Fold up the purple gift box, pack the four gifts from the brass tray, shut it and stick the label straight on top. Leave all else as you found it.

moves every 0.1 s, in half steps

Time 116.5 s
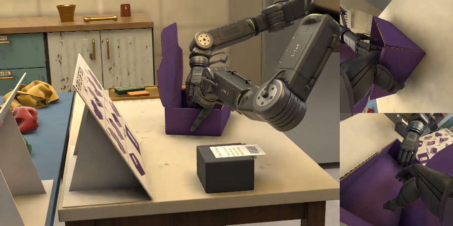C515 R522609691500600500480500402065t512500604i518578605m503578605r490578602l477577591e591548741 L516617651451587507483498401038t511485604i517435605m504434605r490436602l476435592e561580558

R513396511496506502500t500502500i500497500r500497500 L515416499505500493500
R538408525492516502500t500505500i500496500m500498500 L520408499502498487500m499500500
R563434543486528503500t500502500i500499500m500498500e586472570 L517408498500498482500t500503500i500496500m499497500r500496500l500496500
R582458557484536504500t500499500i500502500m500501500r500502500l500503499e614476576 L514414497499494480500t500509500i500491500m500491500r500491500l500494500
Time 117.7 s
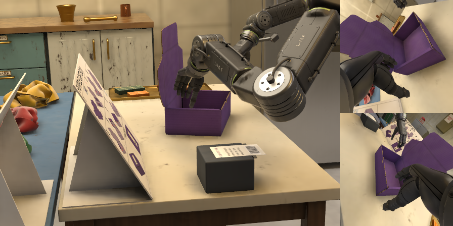C515 R555592712486599490427483433070t512498605i518580605m503581605r490581602l477580590e642534763 L510594636474596507520512403070t512502604i517419605m503419606r490419602l477419589e559571547

R583508542496548505500 L462500436510460485500
R583508542496548505500 L462500436510460485500
R584506544496546505500 L460500437510460485500
R583506542495546507500 L460500437512460485500
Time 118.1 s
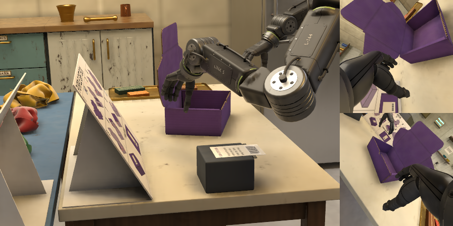C515 R569593720480598493412479457070t512498605i518580605m503581605r490581602l477580590e660526761 L504594626481598508543516411070t512502604i517419605m503419606r490419602l477419589e564569542

R585506541495546507500 L460500437512460485500
R585508541496546505500 L462500436513460486500
R569506532496538505500 L469500446510468488500
R542504519497524504500 L482500466
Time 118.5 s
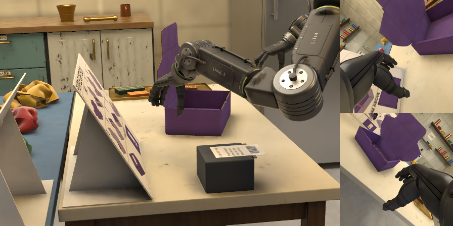C515 R582594728475597496405475483070t512498605i518580605m503581605r490581602l477580590e674518756 L498594615488598513564517425070t512502604i517419605m503419606r490419602l477419589e567568539

L493500486501492497500
hold
hold
hold
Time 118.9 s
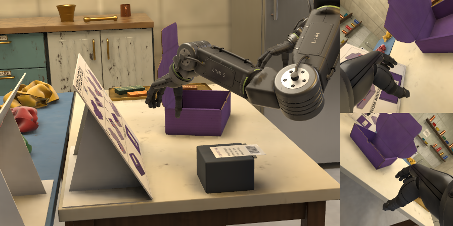C515 R584594729474597496404474487070t512498605i518580605m503581605r490581602l477580590e677518754 L496594614489599513566517427070t512502604i517419605m503419606r490419602l477419589e567568538

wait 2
R502498499
R504498498 L504500498
hold
L504498498
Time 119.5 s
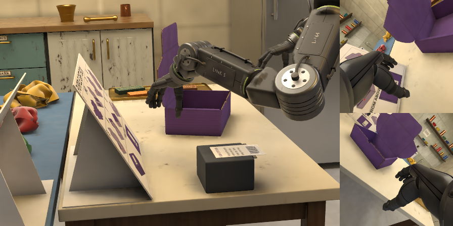C515 R585594729474597497404474487070t512498605i518580605m503581605r490581602l477580590e677518754 L497594614489599512566517427070t512502604i517419605m503419606r490419602l477419589e567568538

hold
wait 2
R502498499
R502490499e502494499 L502490499e501494502
R502474499e502478499 L502474499e501478502
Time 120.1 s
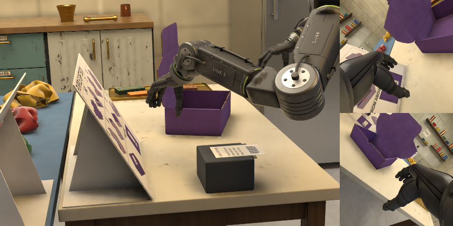C515 R585593729474597497404474487070t512498605i518580605m503581605r490581602l477580590e677518754 L497594614489599512566517427070t512502604i517419605m503419606r490419602l477419589e567568538

R502456499e502460499 L502456499e500460500
R502440499e502446499 L502440499e497448499
R502436499e502442499 L501436497e497444499
R502438499e502442499 L501438497e497444499
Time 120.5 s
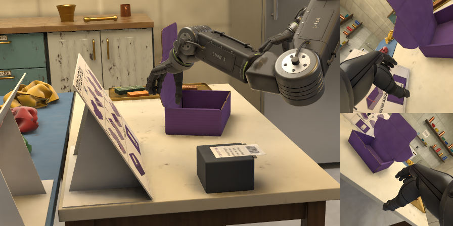C515 R585584729474597497404474487070t512498605i518580605m503581605r490581602l477580590e678510754 L497584613489599512566517427070t512502604i517419605m503419606r490419602l477419589e567560538

R502446499e500448500 L502446499e500448500
R502450499e498450501 L502450499e500450500
R502456499e496456502 L502456499e503452501
R502470499e495466503 L502470499e505462502
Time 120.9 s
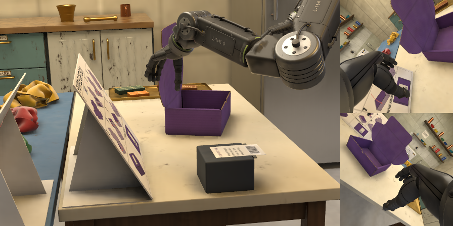C515 R585576729474597497404474487070t512498605i518580605m503581605r490581602l477580590e678501754 L497576613489599512566517427070t512502604i517419605m503419606r490419602l477419589e567551538

Re496484502
hold
hold
hold
hold
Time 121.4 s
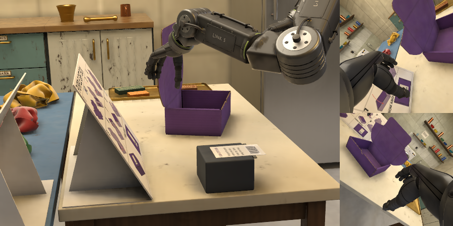C515 R585575729474597497404474487070t512498605i518580605m503581605r490581602l477580590e678499754 L497575614489599512566517427070t512502604i517419605m503419606r490419602l477419589e568549538

B500499501
B501495507
B502487516
B503477526
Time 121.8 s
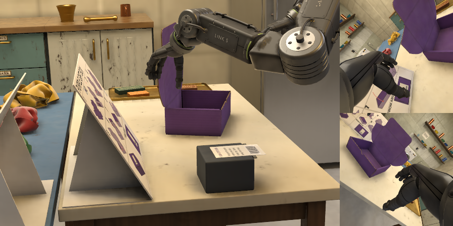C515 R583574729474597496405474485070t512498605i518580605m503581605r490581602l477580590e675499758 L498575612489599513568517429070t512502604i517419605m503419606r490419602l477419589e570549539

B504469536
B505462546
B506455554
B508448562
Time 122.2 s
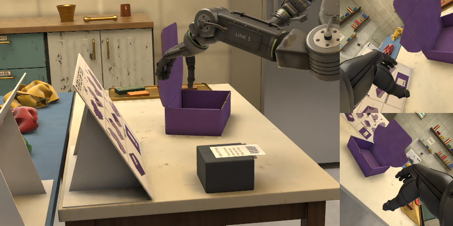C515 R575575738475597493407474473070t512498605i518580605m503581605r490581602l477580590e663499777 L505575610487599511577517438070t512502604i517419605m503419606r490419602l477419589e587549547

B509443568
B510439573
B511436577
B512434580
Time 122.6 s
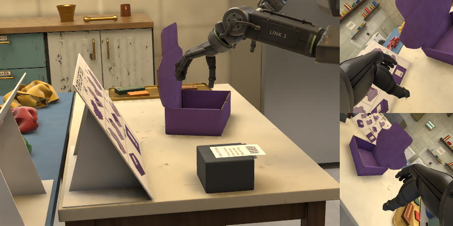C515 R559575748477597488415474454070t512498605i518580605m503581605r490581602l477580590e636499805 L518575609485599508588517456070t512502604i517419605m503419606r490419602l477419589e611549564

B512432582
B512432582
B511433580
B511436577
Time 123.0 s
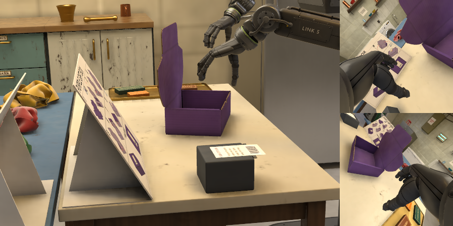C515 R541575754480597483427474437070t512498605i518580605m503581605r490581602l477580590e599499829 L530575610484599504595517475070t512502604i517419605m503419606r490419602l477419589e633549589

B510439573
B510443568
B508448562
B507455555
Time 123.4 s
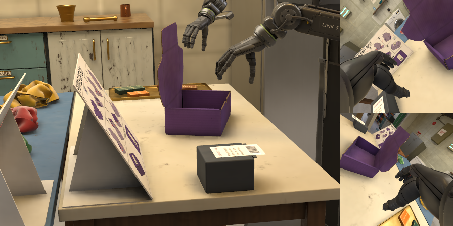C515 R519575757485597479444474422070t512498605i518580605m503581605r490581602l477580590e564499842 L543575614483599500599517498070t512502604i517419605m503419606r490419602l477419589e646549614

B506462546
B504469537
B502477527
B502485517
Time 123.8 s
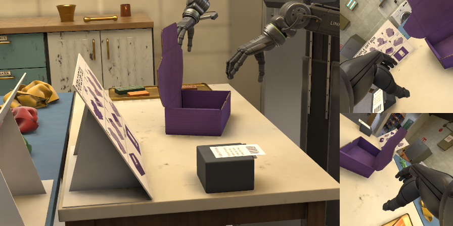C515 R509575757488597477453474416070t512498605i518580605m503581605r490581602l477580590e544499846 L549575617483599498598517510070t512502604i517419605m503419606r490419602l477419589e652548629

B501494507
hold
hold
hold
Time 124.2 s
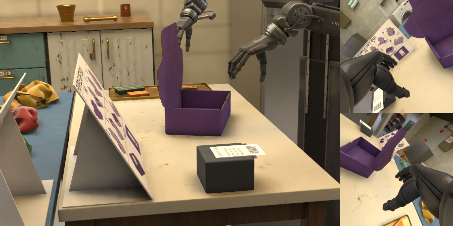C515 R508575756488597477454474415070t512498605i518580605m503581605r490581602l477580590e542499846 L550575617483599498598517511070t512502604i517419605m503419606r490419602l477419589e652548631

hold
hold
hold
R498500501501498502500
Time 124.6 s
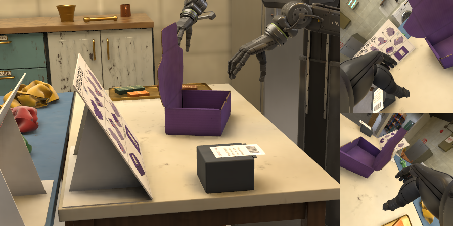C515 R508575756488597477454474415070t512498605i518580605m503581605r490581602l477580590e542499846 L549575618483599498598517511070t512502604i517419605m503419606r490419602l477419589e652549631

R493502499505496506500
R485506497511494508500
R477508494515492512500
R469512492519488515500
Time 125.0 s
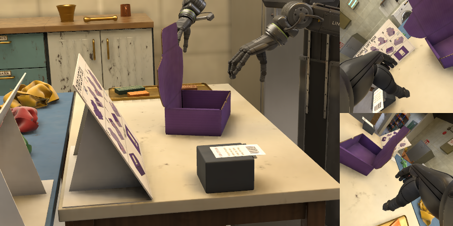C515 R505576756485597482458477412070t512498605i518580605m503581605r490581602l477580590e539499845 L550575617483599498598517511070t512502604i517419605m503419606r490419602l477419589e652549631

R465514485520484517500
R463518481523482517500
R464520474523482517500
R465524468524480517500
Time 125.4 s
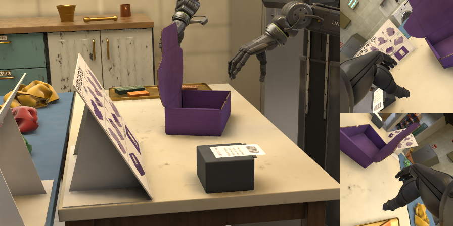C515 R498579753476597492469485406070t512498605i518580605m503581605r490581602l477580590e532502841 L549575617483599498598517511070t512502604i517419605m503419606r490419602l477419589e652549631

R470528464524480512500e453544462
R474530464523480508500e460552462
R482534466520480503500e482578474
R490538476517480498500e503596480
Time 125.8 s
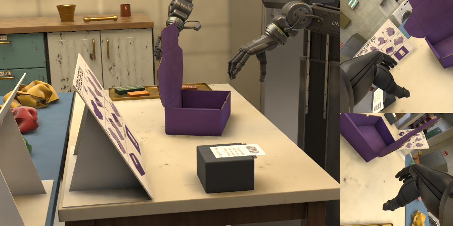C515 R493584747471596502481497402070t512498605i518580605m503581605r490581602l477580590e524511835 L549575617483599498598517511070t512502604i517419605m503419606r490419602l477419589e652549631

R497542490516482492500e521602489
R501544511513486486500e538600496
R506542529510488484500e553590502
R511542546505488479500e567582508
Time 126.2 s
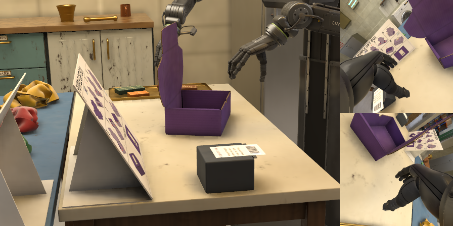C515 R493592747478597508491506401070t512498605i518580605m503581605r490581602l477580590e529528834 L549575617483599498598517511070t512502604i517419605m503419606r490419602l477419589e652549631

R515542567502490478500e580572515
R518540586500492478500e589560519
R523536603498496479500e595546522
R526528613495498482500e599532525
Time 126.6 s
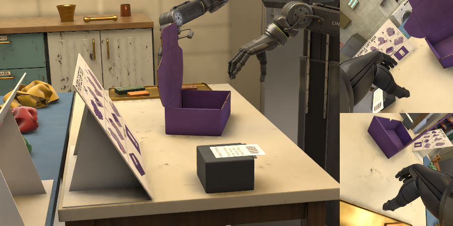C515 R496599760491599506497506400070t512498605i518580605m503581605r490581602l477580590e544538837 L549575617483599498598517511070t512502604i517419605m503419606r490419602l477419589e652549631

R530522617494498485500e596518524
R532514617494500489500e589506523
R529506611495500491500e578496520
R528502601497502495500
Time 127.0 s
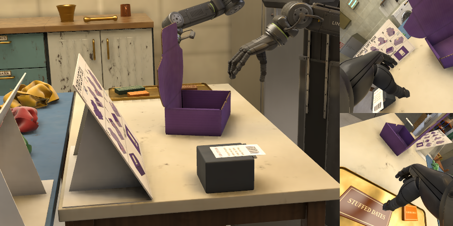C515 R502602780499600502498502400070t512498605i518580605m503581605r490581602l477580590e560540841 L550575617483599498598517511070t512502604i517419605m503419606r490419602l477419589e652549631

R524498585498502496500
R519496567499502498500
R512496544
R508496523500500500500
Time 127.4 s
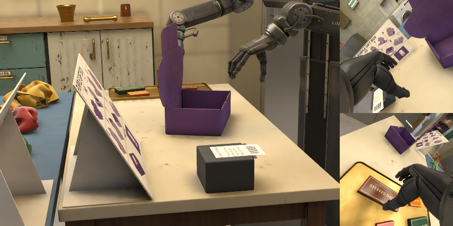C515 R505601792500600500497500400070t512498605i518580605m503581605r490581602l477580590e569539843 L550575617483599498598517511070t512502604i517419605m503419606r490419602l477419589e652548631

hold
R501498502
hold
hold
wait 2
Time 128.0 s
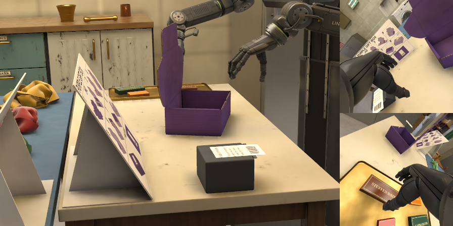C515 R506601793500600500497500400070t512498605i518580605m503581605r490581602l477580590e569538843 L549575617483599498598517511070t512502604i517419605m503419606r490419602l477419589e652548631

R498524492501494502500t500497500i500503500m500503500r500503500l499504498
R496548484501488502500
R494564480500486500500
R494566485500488500500
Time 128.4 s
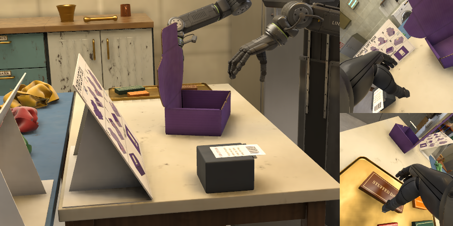C515 R505609791500600500503500400076t512495605i518583605m503584605r489584602l477581589e566541841 L549575617483599498598517511070t512502604i517419605m503419606r490419602l477419589e652548631

R498562492
R501556497
R504546500
R503534501
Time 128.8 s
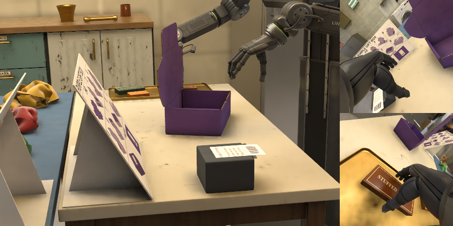C515 R504619790500600500505500400076t512495605i518583605m503584605r489584602l477582589e563546838 L549575617483599498598517511070t512502604i517419605m503419606r490419602l477419589e652548631

R503520501
hold
hold
Rt500502500i500498500m500498500r500496500l500497501
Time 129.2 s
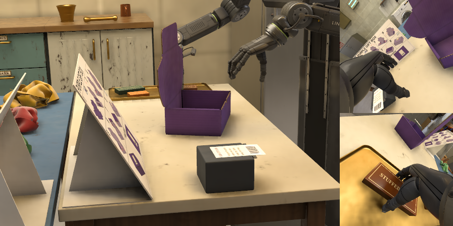C515 R505621790500600500505500400076t512495605i518583605m503584605r489584602l477582589e563547837 L549575617483599498598517511070t512502604i517419605m503419606r490419602l477419589e652548631

Rt500504500i500495500m500496500r500494500l500495502
Rm500496500r500494500l500495502
Rt500503500i500496500m500495500r500494500l500495501
Rt500503500i500496500m500495500r500494500l499495500
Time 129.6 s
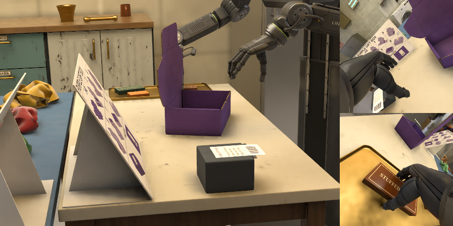C515 R505620790500600500505500400066t513499605i518578606m503578605r490576602l478573592e563547837 L549575617483599498598517511070t512502604i517419605m503419606r490419602l477419589e652548631

Rt500503500i500496500m500495500r500494500
Rt500503500i500496500m500495500r500494500l499503499
Rt500503500i500496500m500495500r500495500
Ri500496500m500495500r500495500
